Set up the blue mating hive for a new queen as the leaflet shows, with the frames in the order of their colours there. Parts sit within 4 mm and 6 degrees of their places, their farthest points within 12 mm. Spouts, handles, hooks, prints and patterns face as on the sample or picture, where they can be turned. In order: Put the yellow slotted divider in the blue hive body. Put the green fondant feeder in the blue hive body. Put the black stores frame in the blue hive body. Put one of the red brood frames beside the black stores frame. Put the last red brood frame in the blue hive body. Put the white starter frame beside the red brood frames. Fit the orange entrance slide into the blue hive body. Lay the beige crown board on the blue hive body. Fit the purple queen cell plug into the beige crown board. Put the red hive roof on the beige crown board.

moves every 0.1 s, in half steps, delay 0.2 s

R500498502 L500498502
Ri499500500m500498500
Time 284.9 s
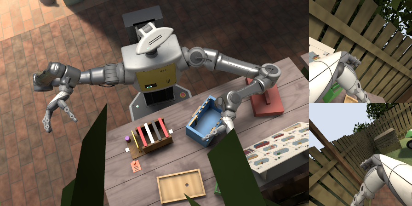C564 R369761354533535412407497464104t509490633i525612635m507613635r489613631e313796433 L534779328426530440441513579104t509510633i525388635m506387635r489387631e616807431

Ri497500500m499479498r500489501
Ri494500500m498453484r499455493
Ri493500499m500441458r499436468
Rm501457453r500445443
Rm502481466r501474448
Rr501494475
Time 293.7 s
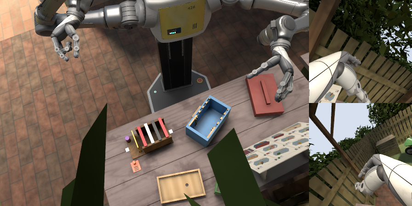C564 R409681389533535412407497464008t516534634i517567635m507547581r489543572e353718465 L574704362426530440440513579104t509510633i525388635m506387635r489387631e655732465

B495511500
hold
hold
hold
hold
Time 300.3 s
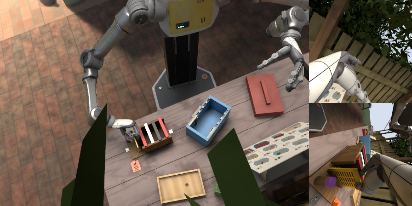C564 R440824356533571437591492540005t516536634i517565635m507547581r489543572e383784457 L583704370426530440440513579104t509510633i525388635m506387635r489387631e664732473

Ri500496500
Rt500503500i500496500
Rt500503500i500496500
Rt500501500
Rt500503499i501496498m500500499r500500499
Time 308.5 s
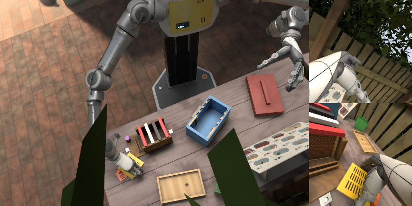C564 R431847327498600505581504442104t508487631i525616633m506617633r489617630e401774418 L583704370426530439440513579104t509510633i525388635m506387635r489387631e664732473

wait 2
Rt500501501i500497501m500498501r500497501
R500498502t500504502i500494502m500495502r500493502
Rt501508503m500495502
Rt501505502i500497502m500495502
Ri500498501m500495501r500496500
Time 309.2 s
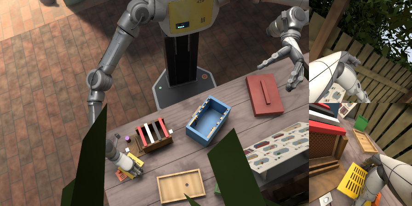C564 R432848327498600505581504442104t508487632i525614634m506616634r489614631e401775418 L583704370426530439440513579104t509510633i525388635m506387635r489387631e664732473

Ri500495500m500495500
Rt500501500i500495500m500495500
Rt500497499i500499500m500495500
Rt500506502i500500501m500499501r500497500
Rt500509502i500498501
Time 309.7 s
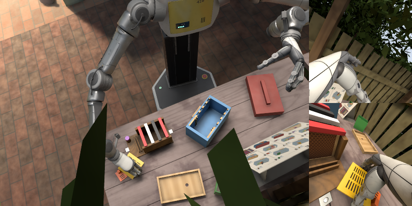C564 R432848327499600505581504442102t509491633i525607635m506611635r489608631e401775418 L583704370426530439440513579104t509510633i525388635m506387635r489387631e664732473

Rt500509502i500496501m500498501r500496500
Rt500507501i500495501m500497500r500499500
R498500504t500506501r500498500
R487498513t500506501
R473496521t500506501
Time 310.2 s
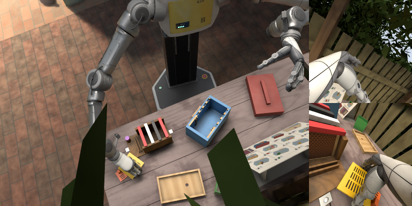C564 R432848327499600505581504442099t509494634i525608635m506610635r489607631e401775419 L583704370426530439440513579104t509510633i525388635m506387635r489387631e664732473

R461494530
R453492534
R452492536t500507501m500499500r500497501e473502529
R452492536t500507501
R452492536500498500500t500507501
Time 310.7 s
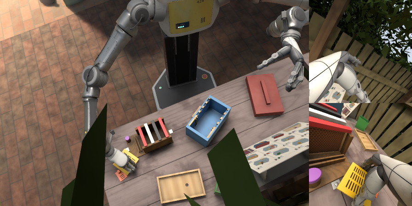C564 R423847333498600505581504442099t509493634i525608636m506608635r489607631e395774424 L583704370426530440440513579104t509510633i525388635m506387635r489387631e664732473

R449492534500494500500t500507501r500499500
R449494534500488498500t500507502
R449496532500482498500t500507502
R453498530500476500500t500507502
R459500528500472500500t500507501
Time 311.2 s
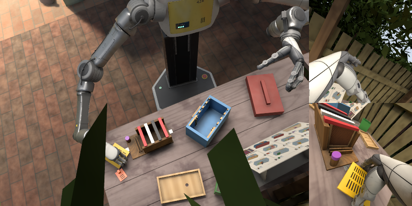C564 R410846342499600504585503447099t509493634i525608636m506609635r489606631e388773432 L583704370426530440440513579104t509510633i525388635m506387635r489387631e664732473

R463498526500472500500t499507501
R467498525500474500500t499506501
R473500529500474500500t499506501
R481500531500472500500t499506501
R487498533500472500500t499507501
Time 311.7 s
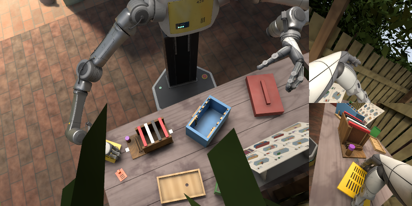C564 R400846349499600503595502468099t509493634i525608636m506609635r489606631e388772431 L583704369426530440440513579104t509510633i525388635m506387635r489387631e664732473

R491498532498474500500t499507501
R491498534498474498500t499507501
R491498534500474498500t499506501
R493498532500474500500t499506501
R493500532500472500500t499506501
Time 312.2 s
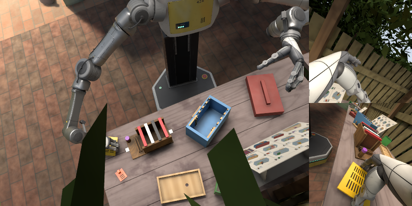C564 R397847356499600501600501492099t509494634i525608636m506609635r489606631e387771432 L582704370426530440440513579104t509510633i525388635m506387635r489387631e664732473

R493500534500472500500t499506501
R493498534500474498500t499506501
R491498534500474498500t499507501
R491498534500472500500t499507501
R493500532500474500500t499507501
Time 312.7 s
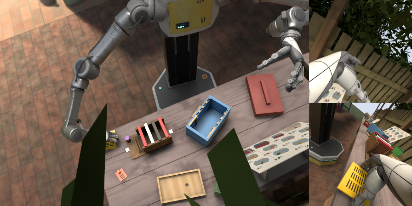C564 R395847364500600501599500516099t509494634i525608636m506609635r489606631e385770434 L582704370426530440440513579104t509510633i525388635m506387635r489387631e664732473

R495500528500476500500t499506501
R495502522500482498500t499506501
R497504516500490500500t499506501
R500504510500496500500t499506501
Rt499507501
